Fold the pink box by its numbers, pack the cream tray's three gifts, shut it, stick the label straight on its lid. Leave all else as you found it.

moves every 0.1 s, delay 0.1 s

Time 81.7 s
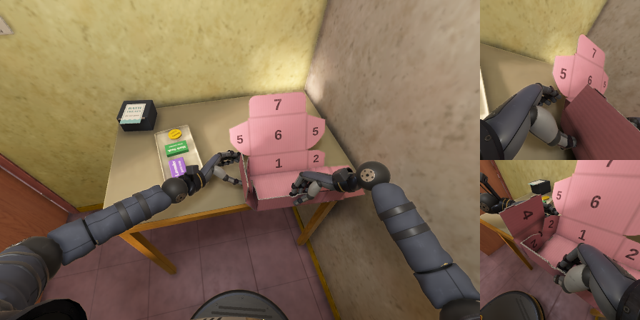C553 R543652326450579463454512588000t513539624i519553625m504551624r489546621l473549609e603621248 L501649354592539505502509400085t516506624i521406626m504406626r487406622l473405607e402614274 E503552

L505501508499507501500t500496501
L503501506499506502500t500495501
L503500503499504502500t500495501
Lt500495501
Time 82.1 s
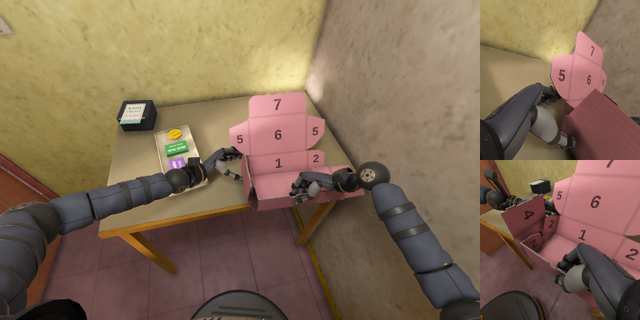C553 R543653326450579463454512588000t513539624i519553625m504551624r489546621l473549609e604621248 L503650357591541497493508401084t515505624i521406626m504406626r487405622l473405607e402601289 E503552

Lt500495501
Lt500495500
hold
L505500501500505500500t501496500
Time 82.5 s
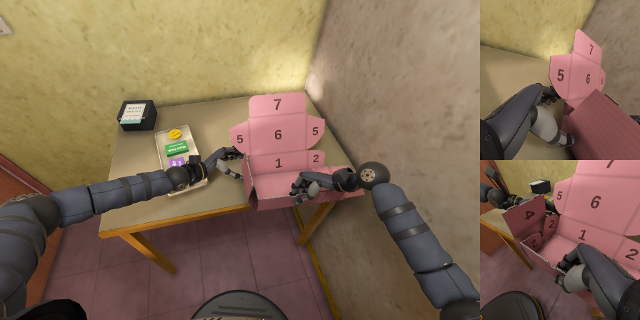C553 R543652326450579463454512588000t513539624i519553625m504551624r489546621l473549609e604621248 L504650357591541496492507401080t514501624i521406626m504406626r487405622l473405607e402601289 E503552

L512500503500512500500e514472533
L514499503500514500500t501494500i500504500m500504500r500505500l500505502e519470534
L513499496500512500500e515478524
Rt504533483i500480490m501493496 L509497489500507500500t500496500i500504500m500505500r500505500
